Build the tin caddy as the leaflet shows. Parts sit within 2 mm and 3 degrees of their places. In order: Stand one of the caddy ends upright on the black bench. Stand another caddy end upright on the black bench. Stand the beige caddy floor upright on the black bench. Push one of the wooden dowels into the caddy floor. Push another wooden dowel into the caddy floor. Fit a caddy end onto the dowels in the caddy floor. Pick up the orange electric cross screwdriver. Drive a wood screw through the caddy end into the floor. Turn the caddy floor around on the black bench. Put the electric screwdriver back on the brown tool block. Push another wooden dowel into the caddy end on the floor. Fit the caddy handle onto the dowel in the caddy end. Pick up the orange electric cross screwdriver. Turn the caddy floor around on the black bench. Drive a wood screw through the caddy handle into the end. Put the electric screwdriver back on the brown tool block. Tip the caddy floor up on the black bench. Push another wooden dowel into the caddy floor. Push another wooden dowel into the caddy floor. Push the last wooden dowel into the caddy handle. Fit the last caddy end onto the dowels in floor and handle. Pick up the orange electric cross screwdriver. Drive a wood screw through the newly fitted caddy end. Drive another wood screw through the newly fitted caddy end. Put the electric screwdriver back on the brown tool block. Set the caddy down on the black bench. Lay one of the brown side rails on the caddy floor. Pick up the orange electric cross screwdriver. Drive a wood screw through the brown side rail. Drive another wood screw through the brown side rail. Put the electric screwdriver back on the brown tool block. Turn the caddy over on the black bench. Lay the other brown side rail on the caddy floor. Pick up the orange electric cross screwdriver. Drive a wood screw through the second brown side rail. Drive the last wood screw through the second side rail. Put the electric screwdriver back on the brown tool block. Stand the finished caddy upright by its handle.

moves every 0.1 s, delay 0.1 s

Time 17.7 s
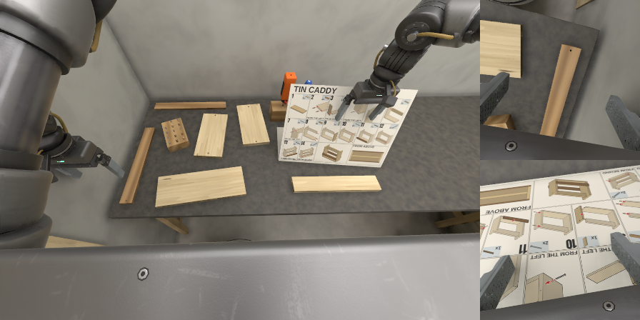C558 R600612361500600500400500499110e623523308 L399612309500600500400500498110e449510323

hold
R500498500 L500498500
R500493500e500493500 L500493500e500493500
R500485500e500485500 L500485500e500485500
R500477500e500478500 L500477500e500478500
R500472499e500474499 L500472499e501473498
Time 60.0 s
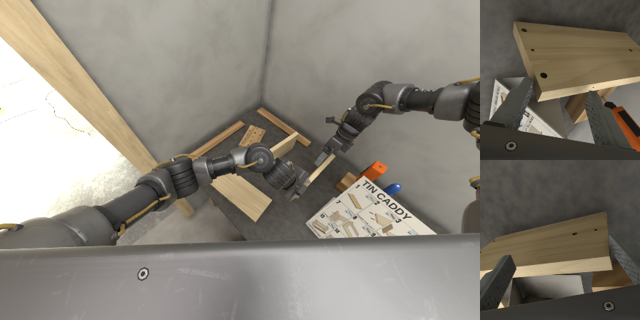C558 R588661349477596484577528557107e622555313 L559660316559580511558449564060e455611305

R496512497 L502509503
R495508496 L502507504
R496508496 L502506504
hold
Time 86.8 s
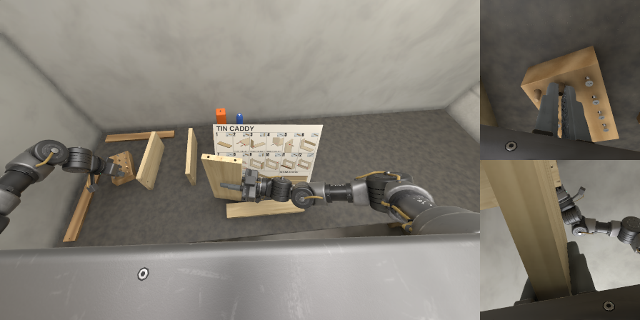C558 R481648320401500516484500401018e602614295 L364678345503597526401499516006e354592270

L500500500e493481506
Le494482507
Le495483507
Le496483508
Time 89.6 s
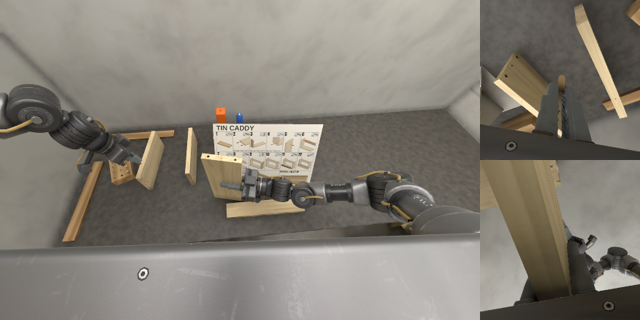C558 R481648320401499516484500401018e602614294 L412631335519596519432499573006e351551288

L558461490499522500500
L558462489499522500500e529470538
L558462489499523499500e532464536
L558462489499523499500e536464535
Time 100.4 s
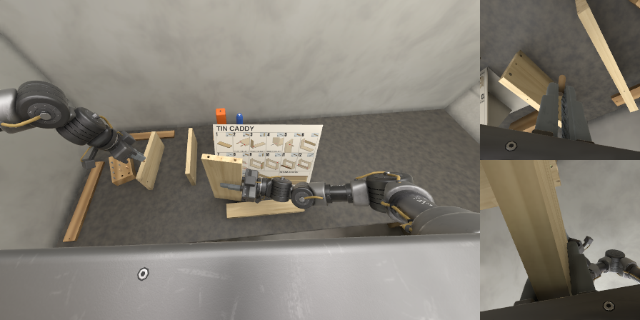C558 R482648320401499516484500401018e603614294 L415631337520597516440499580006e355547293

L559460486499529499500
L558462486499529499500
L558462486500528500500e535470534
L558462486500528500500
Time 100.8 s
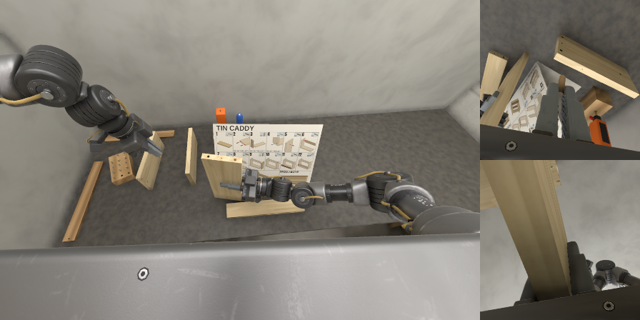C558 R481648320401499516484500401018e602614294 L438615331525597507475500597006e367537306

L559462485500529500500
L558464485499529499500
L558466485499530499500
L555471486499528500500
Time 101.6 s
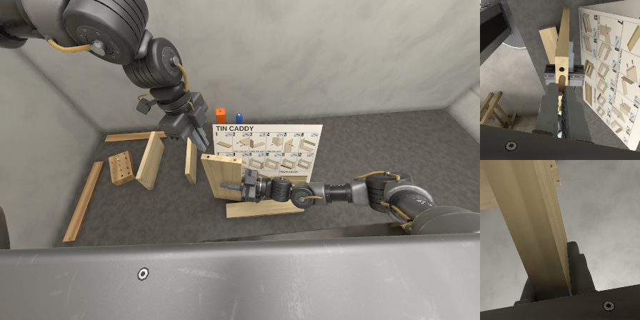C558 R481648320401499516484500401018e602615294 L476597321524597490540500592006e399523323

L499509500
hold
hold
hold
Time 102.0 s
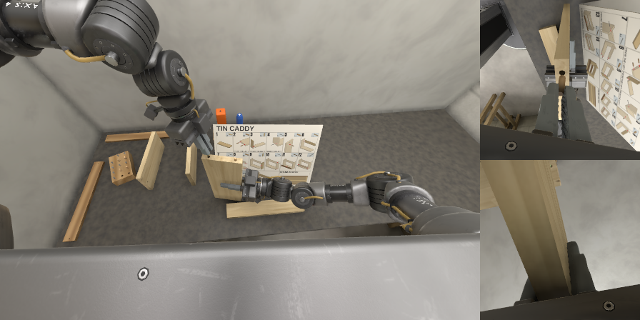C558 R481648320401499516484500401018e602615294 L477600320524597490541500591006e399524323

hold
hold
hold
L499501501
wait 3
L500501500
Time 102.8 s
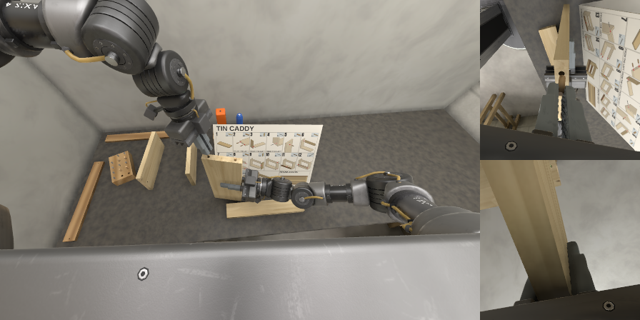C558 R481648320401499516484500401018e602615294 L476600321524597490541500591006e399525323

L500503500
L500506499
L500508499
L500508500
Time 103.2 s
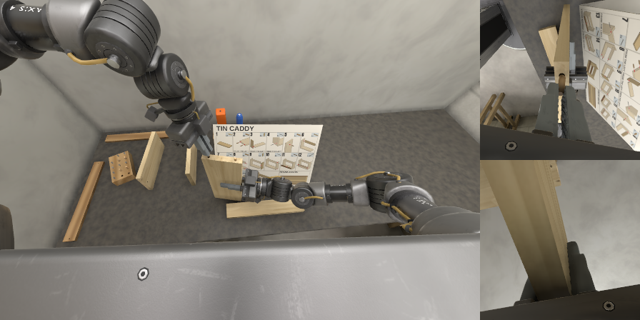C558 R481648320401499516484500401018e602615294 L476602320524597490541500591006e399526324

L500506501
L500503501
hold
hold
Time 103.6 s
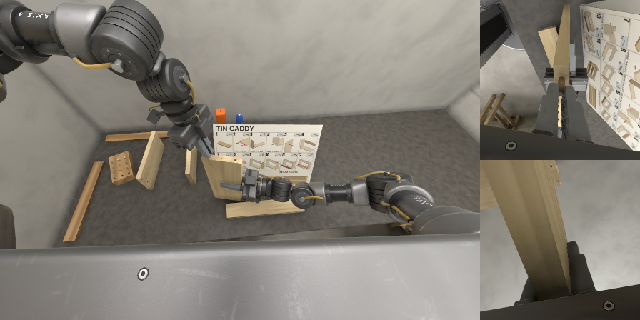C558 R481648320401499516484500401018e602615294 L477603321524597489541500591006e399527324

L499503500
L499506500
L500509500
L500511500
L500513501
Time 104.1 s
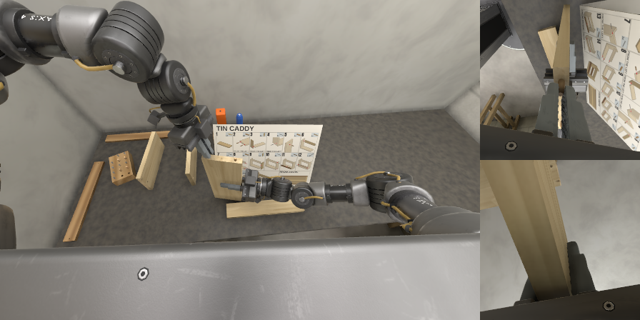C558 R482648320401499516484500401018e602615294 L477605321524597490541500591006e399528325

L500514501
L500513500
L499512500
L499511500
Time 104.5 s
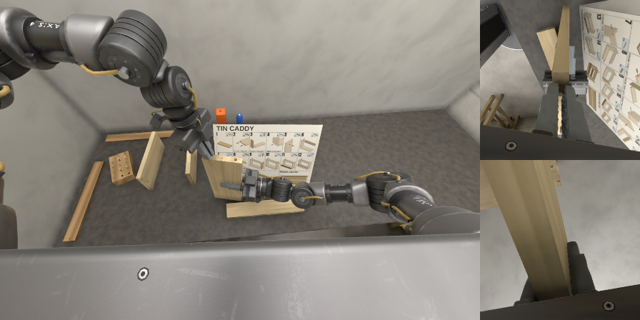C558 R482648321401499516484500401018e602615295 L477607321524596490541499591006e399530325

hold
hold
L499505501
L499501501500500500511
L499500500
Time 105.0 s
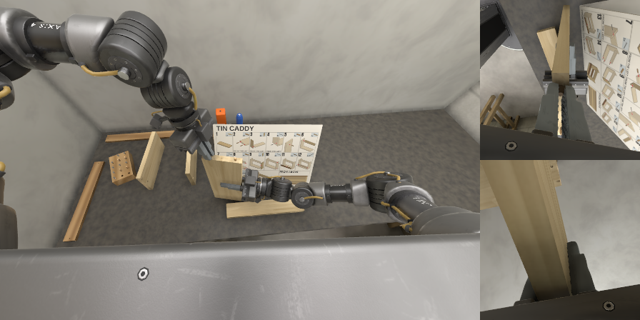C558 R481648320401499516484500401018e602615295 L477607321524596490541500591006e399530325

L499500500
hold
L500499500
L500494500
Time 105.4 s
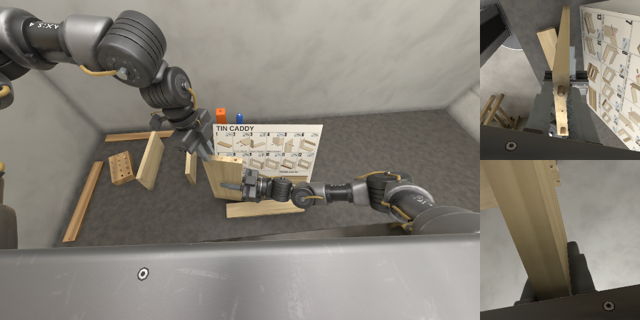C558 R482648320401499516484500401018e602614294 L477607320524596490541499591017e399530325

L499488501500501500537
L492486506501507501500
L484490511503514502500
L474507518505523504500
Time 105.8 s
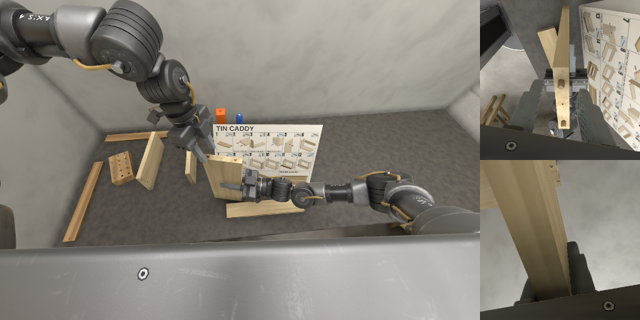C558 R481648320401499516484500401018e602615294 L475603322523597489546499589053e398526323

L468527522506529505500e495504499
L466543524506531505500
L467548524506530505500
L469552523506529505500
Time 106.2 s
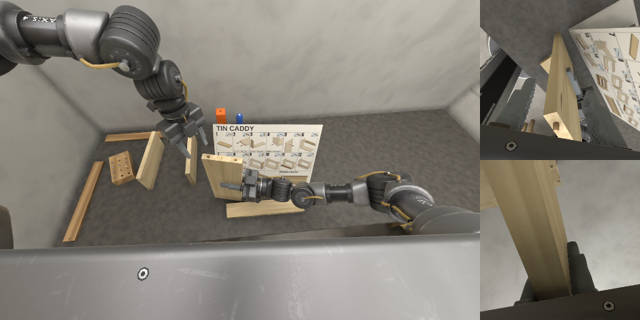C558 R482648320401499516484500401018e602614294 L463614330513599490576496565054e396531324

L471554521507528505500
L472556521507527504500
L473555520506525504500
Re500500500 L475554518505523504500e501528502
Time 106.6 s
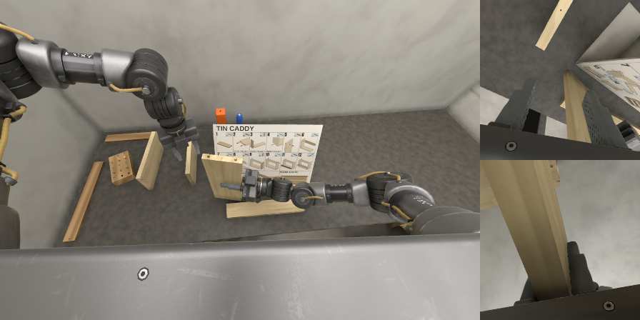C558 R482648320401499516484500401018e602614294 L451635339504600495595497531054e396543325

L479551515505520503500e502527502
L487539510504513502500e502522501
Re499499502 L495525505e502516500
L500512502e503508501
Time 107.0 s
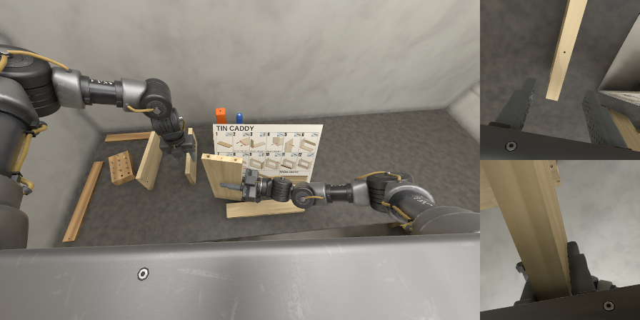C558 R482647320401499516484500401018e603614294 L444652344500600499600500508054e397551326

hold
L500501500
hold
hold
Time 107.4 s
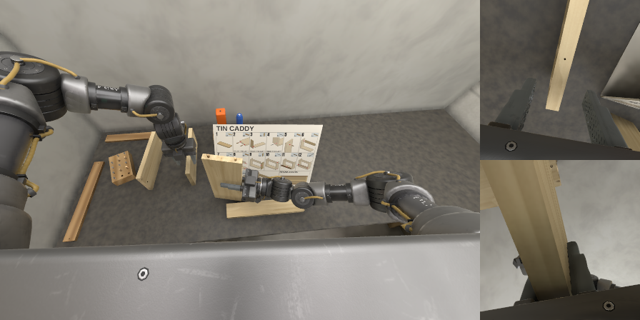C558 R481648320401499516484500401018e602614295 L444655345500600500600500508054e397553326

L499504499
L499509499
L499519498
L499528499
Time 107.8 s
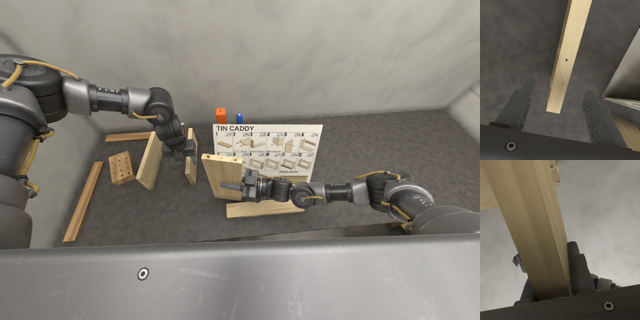C558 R482648320401499516484500401018e602614295 L444659344500600500600500508054e397555326

L499535499
L499537500
L500535500
L500531500
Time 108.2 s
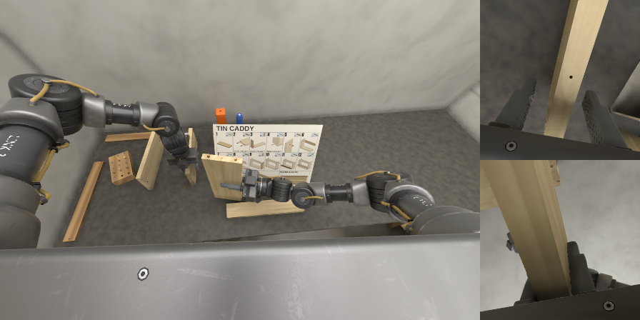C558 R482648320401499516484500401018e602614294 L444673344500600500600500508054e400566325

L500522500
L500514500
hold
L499502500
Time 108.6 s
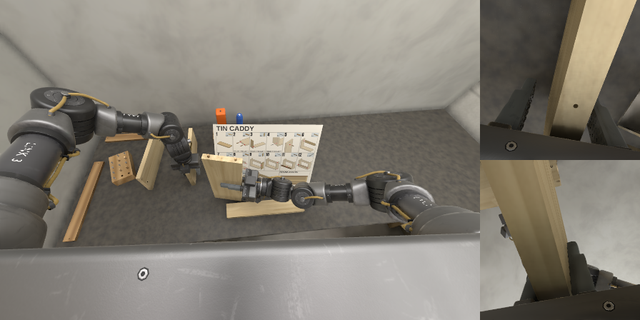C558 R482648320401499516484500401018e602614295 L444679344500600500600500508054e401570325

hold
L500500500500500499460
L500500500500500499460
L500500500500500500460
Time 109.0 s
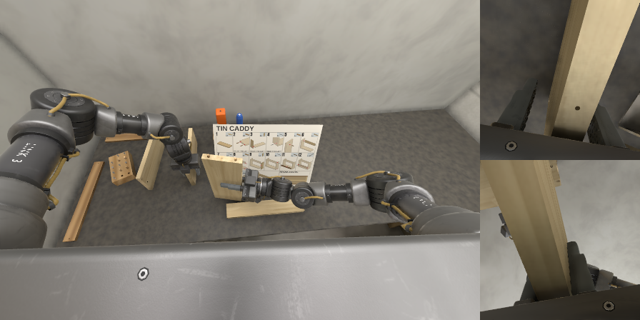C558 R482648320401499516484500401018e602614295 L444679344500600500600500508037e401570324

L500500500500500500463
hold
hold
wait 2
L500495501
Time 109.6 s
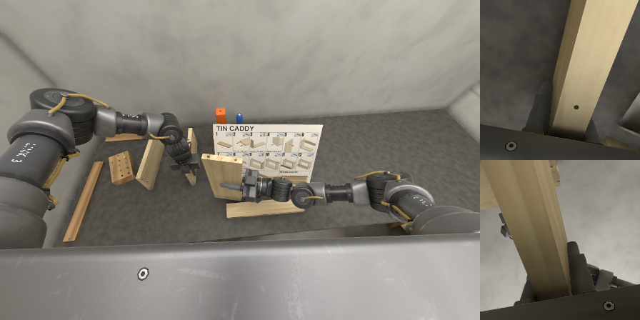C558 R482648320401499516484500401018e602614295 L444679344500600500600500508018e401570324

L500487501
L501474500500501497500
L503462499500501493500e479472497
L508449498500502485500
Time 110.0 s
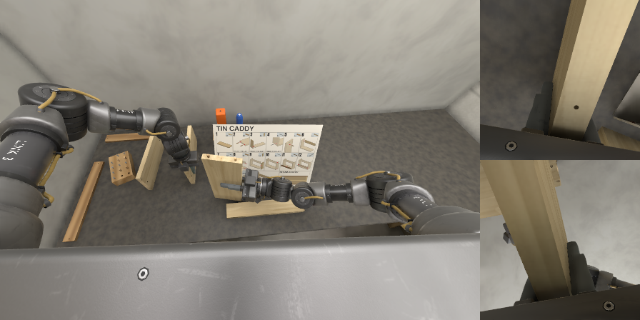C558 R481648320401499516484500401018e602614294 L444671344505600499600495507018e396564324

L512440498500502479500
L513435497500503475500
L513434497500503473500
L514433497500503473500e456481468
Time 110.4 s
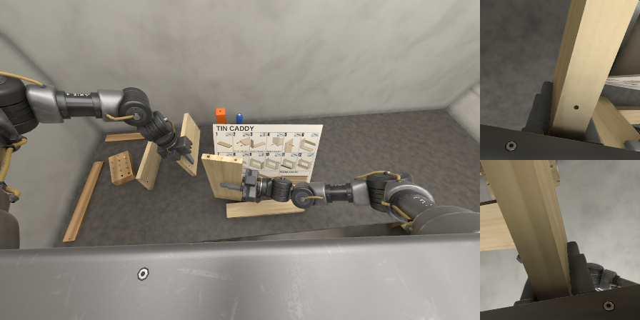C558 R482648320401499516484500401018e602614294 L450646342535594497594465504018e378553315

L515431497500503473500e462484469
L515430497500503473500e467488470
L514431496500503473500e471492471
L515431496500503472500e474497474
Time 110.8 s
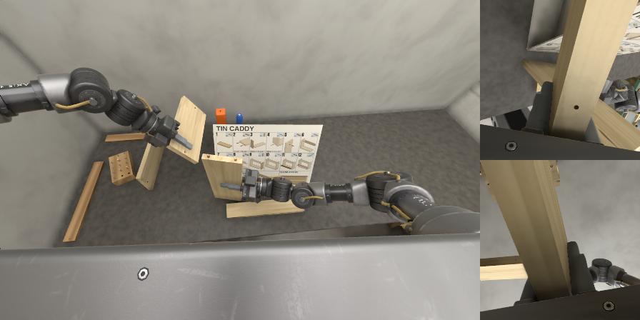C558 R482649320401499516484500401018e602614294 L455619341566575494575434501018e364548304

L517432495500503472500e480501476
L524436492499503473500
L533443488499503473500
L544461483500503473500
